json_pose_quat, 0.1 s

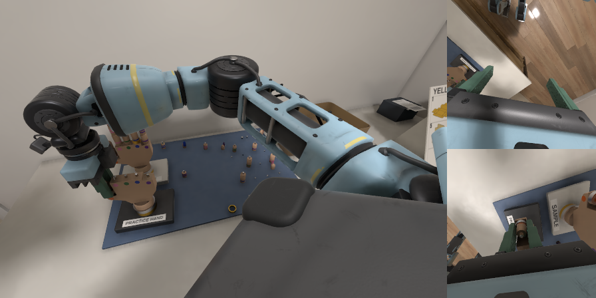R 567 -117 129, 0 0 -100, 75 -66 0, 22. L 322 174 366, 0 0 -100, 0 100 0, 110. Base. Head -52 40. Camera 177 -67 488, 47 -61 -64, -79 -61 0
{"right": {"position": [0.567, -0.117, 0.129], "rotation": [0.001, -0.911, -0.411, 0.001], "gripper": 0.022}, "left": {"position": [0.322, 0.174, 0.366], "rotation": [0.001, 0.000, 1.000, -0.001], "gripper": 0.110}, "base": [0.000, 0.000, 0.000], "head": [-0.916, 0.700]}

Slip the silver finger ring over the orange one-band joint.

{"right": {"position": [0.567, -0.117, 0.126], "gripper": 0.000}}
